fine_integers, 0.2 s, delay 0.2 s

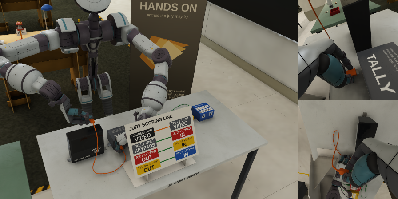R 691 -262 312, 47 85 -22, -13 -18 -98, 0, tips 23 43 153, 24 71 155, 9 55 82. L 720 -85 47, -24 -4 -97, -13 99 -1, 12, tips 20 -39 154, 31 -73 156, 5 -69 155. Base. Camera 1810 -552 1268, -70 41 -58, 47 88 6
69146,-26166,31243,-17385,4803,-3411,8,2297,4255,15278,2420,7133,15465,889,5472,8152,72006,-8469,4725,1922,-28946,351,1217,2049,-3859,15415,3051,-7324,15561,516,-6907,15529,0,0,0

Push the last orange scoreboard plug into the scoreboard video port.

69162,-26156,31215,-17384,4802,-3409,21,2348,4657,15175,2427,6705,15341,886,5468,8161,71838,-8327,4808,2052,-28937,365,0,2307,-6036,14791,2969,-5880,15069,595,-6035,15134,1,7,0
